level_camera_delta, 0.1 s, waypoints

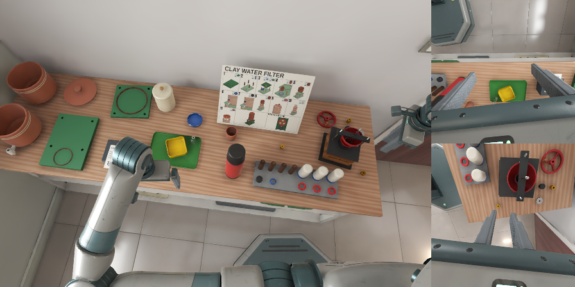R 610 881 380, 0 100 0, 43 0 90, 31. L -190 833 220, 0 100 0, -100 0 -1, 128. Base. Camera 1827, 0 92 40, 100 0 0

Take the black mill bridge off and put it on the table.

R445495565500493500503 L500501501 B500500500
